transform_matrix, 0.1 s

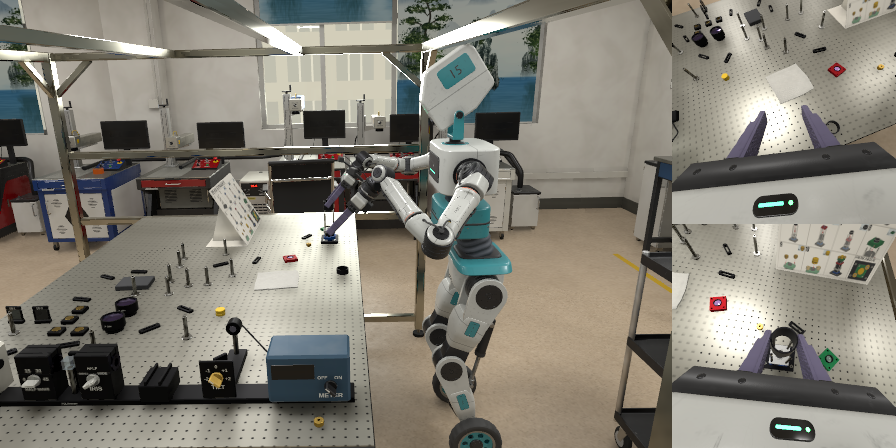R 562 -325 181, 65 1 -76, 1 -100 0, 47. L 524 216 233, 65 -17 -74, -25 -97 0, 65. Base. Camera 478 1824 741, 2 -96 -29, -100 -2 -2
right matrix: 0.764 0.007 0.645 0.562 0.005 -1.000 0.006 -0.325 0.645 -0.001 -0.764 0.181; gripper: 0.047
left matrix: 0.718 -0.247 0.650 0.524 -0.182 -0.969 -0.168 0.216 0.672 0.002 -0.741 0.233; gripper: 0.065
base: 0.000 0.000 0.000

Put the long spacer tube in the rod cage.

right matrix: 0.764 0.007 0.645 0.562 0.004 -1.000 0.005 -0.325 0.645 -0.001 -0.764 0.179; gripper: 0.043
